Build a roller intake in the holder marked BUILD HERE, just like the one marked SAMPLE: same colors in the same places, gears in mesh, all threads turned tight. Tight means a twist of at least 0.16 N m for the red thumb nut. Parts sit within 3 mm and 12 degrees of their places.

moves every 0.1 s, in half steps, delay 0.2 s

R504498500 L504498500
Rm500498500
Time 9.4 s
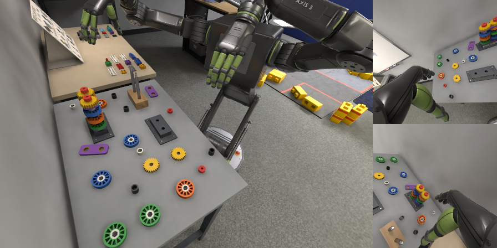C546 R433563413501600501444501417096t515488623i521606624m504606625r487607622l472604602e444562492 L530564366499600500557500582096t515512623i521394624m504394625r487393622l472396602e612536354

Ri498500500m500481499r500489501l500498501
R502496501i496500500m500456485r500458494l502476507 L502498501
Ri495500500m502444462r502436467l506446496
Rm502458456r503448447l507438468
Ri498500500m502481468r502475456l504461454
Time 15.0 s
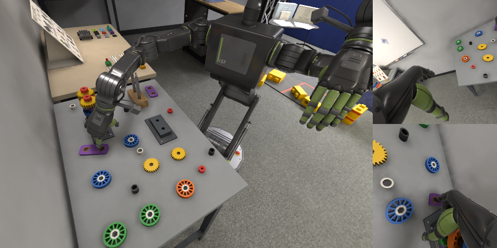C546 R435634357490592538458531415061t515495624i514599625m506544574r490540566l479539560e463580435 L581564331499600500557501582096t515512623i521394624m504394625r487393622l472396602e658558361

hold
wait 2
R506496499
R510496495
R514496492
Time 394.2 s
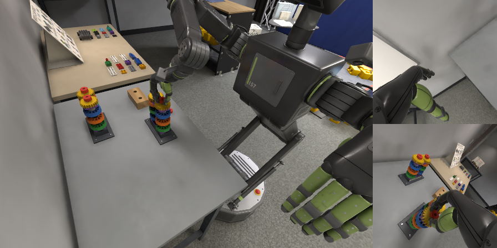C546 R486597371501600500427500568016t515531624i524559625m506565625r491540559l479540554e498529429 L555564278499600500584501554096t515512623i521394624m504394625r487393622l472396602e638558276

R500498504500606500500t500511497r499501499l500501498
R501498503500606500500
R501498503500578500500
R501498503500534500500m500491497r500502499
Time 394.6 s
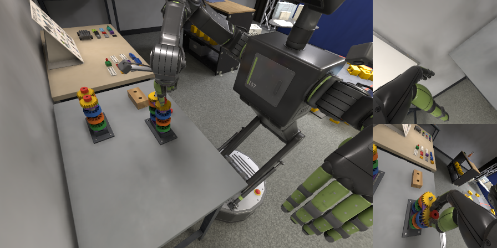C546 R486597371500600500499500600016t515531624i524559625m506565625r490541557l478541552e500532418 L556564278499600500584501554096t515512623i521394624m504394625r487393622l472396602e638558276

hold
hold
Ri499497499m500492497
R501498503500496500500t500505499i499498500m500496499
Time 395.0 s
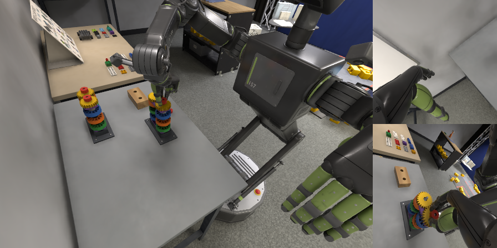C546 R486597371500600501524499597016t515531624i524559625m506565626r490543556l478541551e499535416 L556564278499600500584501554096t515512623i521394624m504394625r487393622l472396602e638558276

R501498503500486500500t500499500i500501500m500501500
R502498504500458500500t500498500i500502500m500502500e508486502
R501498503498428499500t500496500i500504500m500505500
R501498503500408500500t500495500i500508500m500505500r500498502l500499501
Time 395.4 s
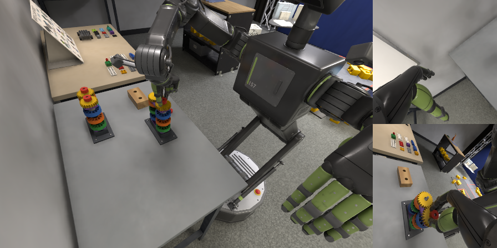C546 R486597371501600501516499599018t515530624i524560625m507566626r490543556l478541551e499534416 L556564278499600500584501554096t515512623i521394624m504394625r487393622l472396602e638558276

R501498503499398502500m500502500r500499504l500499503e504474535
R501496503497394501500t500498500r500497505l501497504
R502496501500392500500r500499506l501499505
R502498501500392500500r500500504e490490569
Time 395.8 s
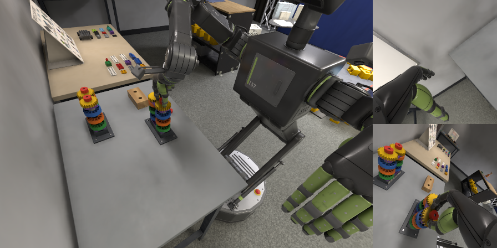C546 R486597371500600500447500585029t515525624i524567625m507570626r490541559l478540553e500529421 L556564278499600500584501554096t515512623i521394624m504394625r487393622l472396602e638558276

R502498504500394500500r500500504l500500503
R502498504500394500500
R502498504500392500500r500500502l500500502e483524600
R502498504498392499500
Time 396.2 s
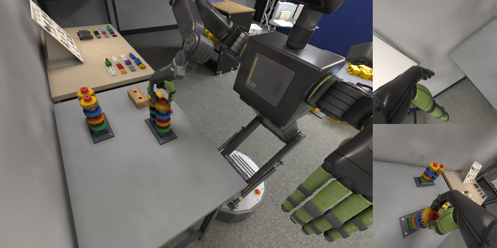C546 R486597371501600501402500519029t515525624i524568625m507569626r490540564l479539558e498527437 L556564278499600500584501554096t515512623i521394624m504394625r487393622l472396602e638558276

R502498504498394499500r500500501
R501500503498402499500e492550586
R498498503498408499500
R500498504498412499500
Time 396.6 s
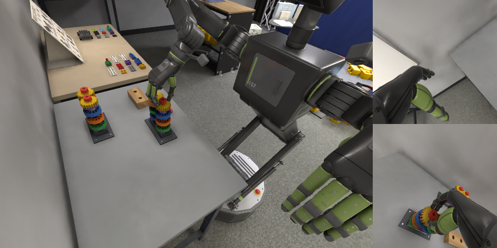C546 R486597371501600501419501442029t515525624i524568625m507569626r490540566l478539559e494535459 L556564278499600500584501554096t515512623i521394624m504394625r487393622l472396602e638558276

R500500504498416499500
R499498502500424500500e487550518
R499498502498452499500
hold
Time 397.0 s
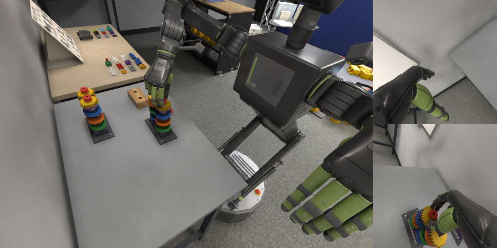C546 R486597371500600501471501404029t515525624i524568625m507569626r490540566l478539559e493545471 L556564278499600500584501554096t515512623i521394624m504394625r487393622l472396602e638558276

hold
hold
hold
R499498502500502500500t500505500i500496500m500494500
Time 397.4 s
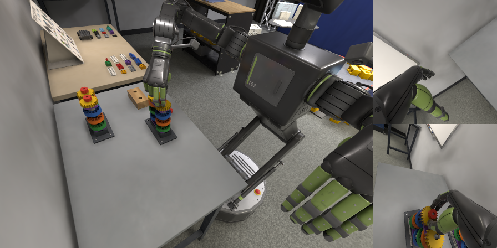C546 R486597371501600500485500401029t515525624i524568625m507569626r490540566l478539559e491550472 L555564278499600500584501554096t515512623i521394624m504394625r487393622l472396602e638558276

R499498502502506501500
R502498501502510501500t500505500i500495500m500494499
R503498502500516500500t500505500i500495500m500494499
R503498502500540500500t500499500i499500500m500494500
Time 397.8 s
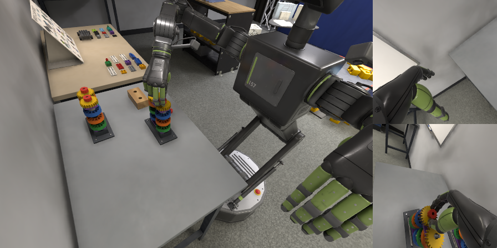C546 R486597371501600501482501402021t515528625i524565625m507564626r490540566l478539559e491550471 L555564278499600500584501554096t515512623i521394624m504394625r487393622l472396602e638558276

R502498501500568500500t500499500i500501500m500498500
R502500501500584500500t501507498i499497499
R500500500500590500500t502513497i499494499m499498498r500500497l500500498
R501498498499596502500t503516496i499492498m499495497l501500497e505446428
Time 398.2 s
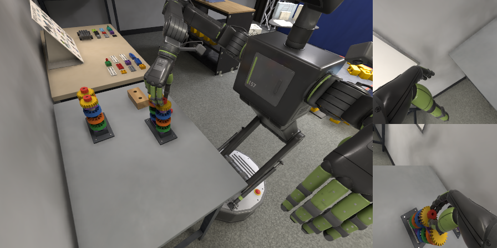C546 R486597371501600501447501415020t514527625i524564625m507560626r490540566l478539559e492546470 L555564278499600500584501554096t515512623i521394624m504394625r487393622l472396602e638558276

R501498498501602503500i499493498r500500497
R500496500502606501500i499492498m500495498r500500497l501501498
R500496500500608500500r500500497l501501498e517462393
R499498502500608500500l500500498
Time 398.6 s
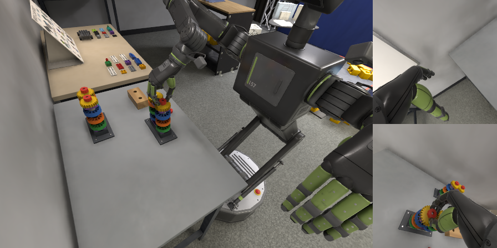C546 R486597371501600500404501473016t514531624i524564626m506560624r490540563l479539556e493535455 L556564278499600500584501554096t515512623i521394624m504394625r487393622l472396602e638558276

R501498503503608499500i498491497r500500497l500500498
R501498503503608499500e527480406
R501498503501608498500r500501497l500501498e530482417
R501498503500608500500
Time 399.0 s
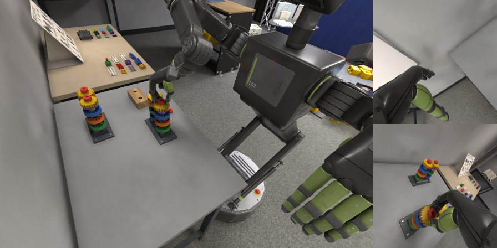C546 R486597371501600500414500551015t514531624i524564626m506559625r490540560l479540554e496530434 L556564278499600500584501554096t515512623i521394624m504394625r487393622l472396602e638558276

R500498504500606500500
R500498504501606498500r499501499l500501498
R500498504501606498500e497526470
R500498504500578500500
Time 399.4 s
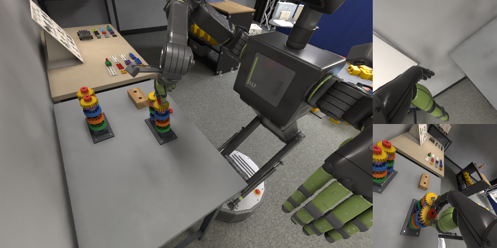C546 R486597371500600500479500598015t514531624i524564626m506559625r490541557l479541552e500530420 L556564278499600500584501554096t515512623i521394624m504394625r487393622l472396602e638558276

R501498503500534500500m500497499r500501499
R501496503500508500500t504511497i499492498m500498499
Rt504509498i499493498m500499500r500501499
Rt503508498
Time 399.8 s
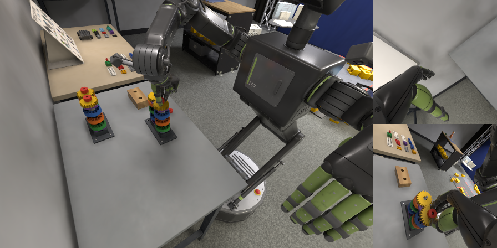C546 R486597371500600501524499597015t514531624i524564626m506559625r490542556l478542551e499534416 L556564278499600500584501554096t515512623i521394624m504394625r487393622l472396602e638558276

R500498504500496500500t501504499i499497499m500499500
R500498504500494500500t499500500i499500500m500500499
R501498503498472499500t499498500i500502500m500502500
R501498503498438499500t500496500i500504500m500505500
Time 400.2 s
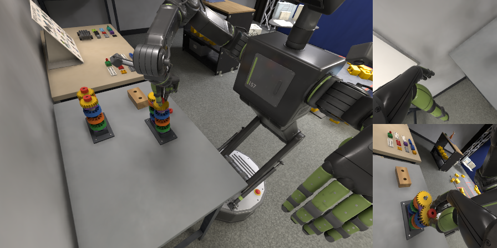C546 R486597371500600501522499597017t514530624i524564626m506560625r490543556l478542551e499534416 L556564278499600500584501554096t515512623i521394624m504394625r487393622l472396602e638558276

R503498502500414500500t500495500i500505500m500508501r500498502l500499502
R503498502499400502500t501496500i500503500m500507500r500499504l500498505e507472528
R502498501499394502500t501498500l500499504
R502498504500394500500t501500500r500499506l500499503
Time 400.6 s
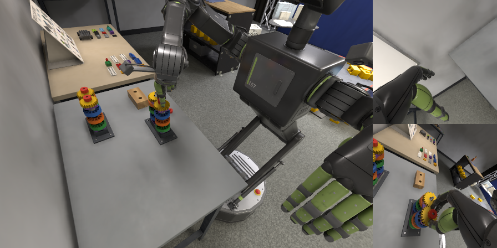C546 R486597371501600501473500596026t514526624i524569626m506566625r490541557l478541551e500532418 L556564278499600500584501554096t515512623i521394624m504394625r487393622l472396602e638558276

R502498504500394500500r500499505l501498503
R501498503500394500500r500499505l501498503e490494578
R501498503500394500500r500500502
R502496504500392500500r500500502l500500502
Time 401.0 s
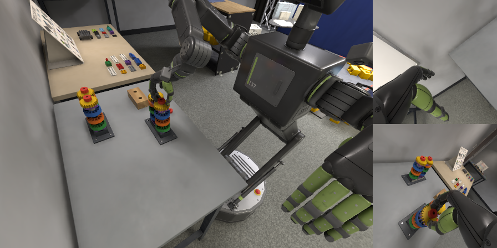C546 R486597371500600500411500546029t515525624i524569626m506569625r490540564l478539556e498528430 L556564278499600500584501554096t515512623i521394624m504394625r487393622l472396602e638558276

R502498504498392499500e483530604
R502500504498394499500
R502498504500398500500l500501501
R500500504500406500500
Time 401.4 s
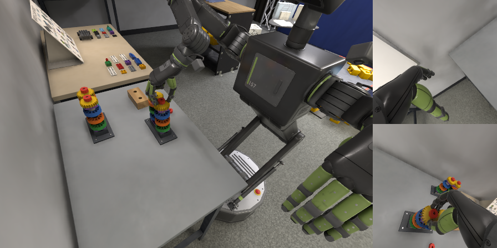C546 R486597371501600501406501466029t515525624i524569626m506569625r490540566l478538559e495531451 L556564278499600500584501554096t515512623i521394624m504394625r487393622l472396602e638558276

R498498503498410499500
R498500503499414497500
R501498503498418499500
R499498502498440499500e490542513
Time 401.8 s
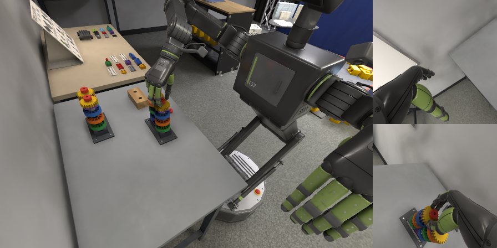C546 R486597371500600501452501412029t515525624i524569626m506569625r490540566l478539560e493542468 L556564278499600500584501554096t515512623i521394624m504394625r487393622l472396602e638558276

R499498502498472499500
hold
hold
Rt500502500i500497500
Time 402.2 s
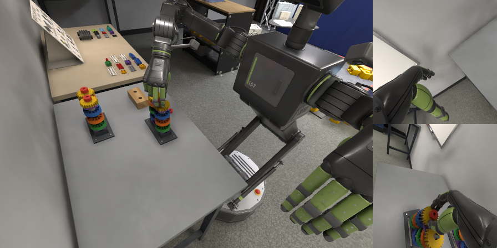C546 R486597371501600500485500401029t515525624i524569626m506569625r490540566l478539560e491550471 L555564278499600500584501554096t515512623i521394624m504394625r487393622l472396602e638558276

R501498503500504500500t500505500i500493500m500496501
R501500503502506501500t500505500
R501500503502508501500t500505500i500493499m500495500
R502498501500516500500t500505500i500493500m500494500
